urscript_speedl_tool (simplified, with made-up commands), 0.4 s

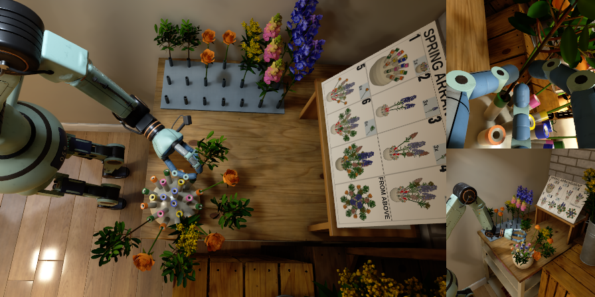R -41 793 201, 74 16 -65, -46 -59 -66, 15, tips 0 -11 144, 15 9 148, -15 9 146. Base. Camera 955, 4 95 32, 100 -4 0

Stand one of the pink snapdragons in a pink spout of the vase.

speedl(in_tool([0.001, -0.001, -0.006, 0.00, 0.00, 0.00]), a=5)
rq_move(230)
set_thumb([0.000, 0.000, 0.000])
set_index([0.000, 0.000, 0.000])
set_middle([0.003, -0.002, 0.000])
set_base([0.000, 0.000, 0.000])
